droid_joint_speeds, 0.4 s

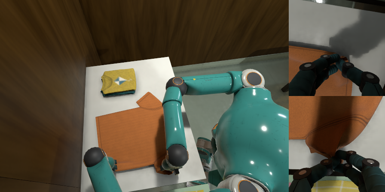R joints 126 7 -69 91 -88 95 76, 312 193 840, -1 1 -100, -82 -57 1, 0, tips 0 -3 142, 12 6 145, -12 -2 141. L joints 127 76 -100 89 -74 78 71, 576 296 825, -1 0 -100, 82 57 -1, 0, tips 0 7 146, 12 -3 147, -12 -4 147. Torso joints 332. Base. Camera 362 339 1660, 20 -48 -85, -94 -35 -2

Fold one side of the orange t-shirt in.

[0.01, 0.08, 0.06, 0.05, 0.04, 0.02, -0.04, 1.00, 0.000, 0.000, 0.000, 0.000, 0.000, 0.000, 0.000, 0.000, 0.000, 0.13, -0.07, -0.13, -0.05, 0.05, 0.03, 0.00, 1.00, 0.000, 0.000, 0.000, 0.000, 0.000, 0.000, 0.000, 0.000, 0.000, -0.006, 0.000, 0.000, 0.000]
